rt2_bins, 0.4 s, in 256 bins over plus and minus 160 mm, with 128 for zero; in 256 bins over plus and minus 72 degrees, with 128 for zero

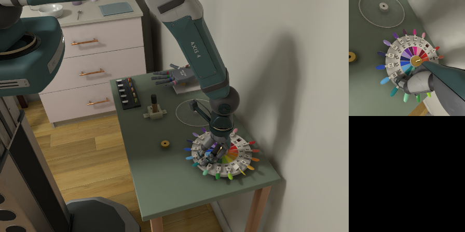R 526 -132 842, -54 -27 -80, 71 36 -61, 0, tips 46 49 118, 20 48 121, 5 33 82. Base. Camera 374 -697 1517, 9 76 -64, 99 -13 -2

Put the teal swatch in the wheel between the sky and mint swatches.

0 128 128 126 128 128 128 255 128 128 128 128 128 128 128 128 128 128 128 128
